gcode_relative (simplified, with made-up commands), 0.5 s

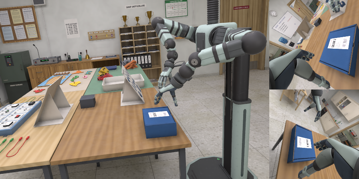R 363 43 993, 2 2 -100, 70 71 3, 81, tips 13 -11 103, 18 89 104, 3 89 106, -11 90 102. L 426 306 977, 7 -3 -100, -85 52 -7, 81, tips 13 10 103, 18 -88 105, 4 -90 105, -10 -90 102. Base. Camera 628 1325 1355, -5 -96 -27, -99 7 -10

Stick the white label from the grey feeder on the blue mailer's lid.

T1 G91 G1 X-2.4 Y-32.2 Z26.8 A1.7 B-1.6 C-3.0 S80.3
T2 G91 G1 X-13.4 Y25.9 Z33.1 A-0.7 B-1.1 C-1.8 S80.6
